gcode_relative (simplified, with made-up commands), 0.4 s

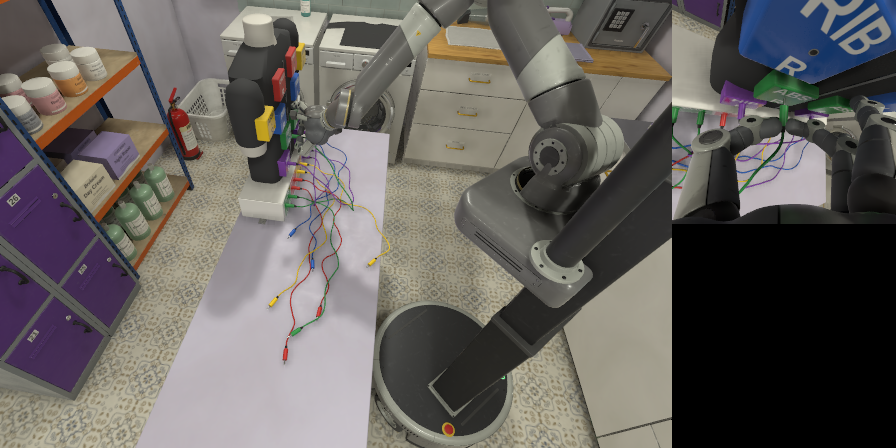R 709 234 229, 72 14 -68, 62 -57 54, 4, tips 0 -15 159, 30 95 176, 0 12 161, -30 94 176. Base. Camera -100 689 887, 51 -39 -76, -58 -82 3

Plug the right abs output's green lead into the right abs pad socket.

G91 G1 X3.5 Y2.9 Z-0.1 A0.0 B0.0 C0.0 S0.5
